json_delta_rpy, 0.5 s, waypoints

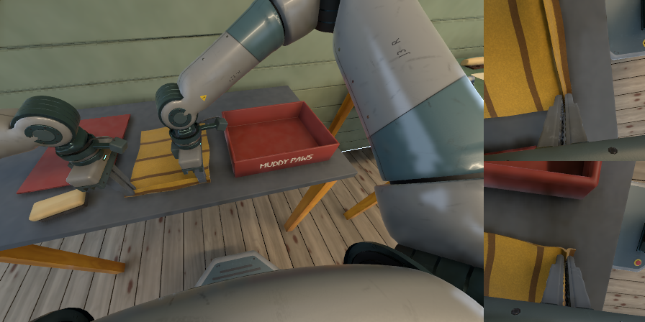R 426 62 16, 0 0 -100, -100 -1 0, 4. L 419 281 16, 0 0 -100, -100 -1 0, 4. Base. Camera 127 -12 459, 61 -12 -79, -18 -98 0

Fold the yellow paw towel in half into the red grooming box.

{"right": {"position": {"x": 66.1, "y": 0.2, "z": 87.0}, "rotation": {"roll": -0.2, "pitch": -0.1, "yaw": 0.1}, "grip": 0.02}, "left": {"position": {"x": 65.9, "y": -0.2, "z": 87.5}, "rotation": {"roll": 0.1, "pitch": 0.0, "yaw": 0.1}, "grip": 0.01}, "base": {"forward": 0.1, "left": 0.1, "turn_left": 0.0}}
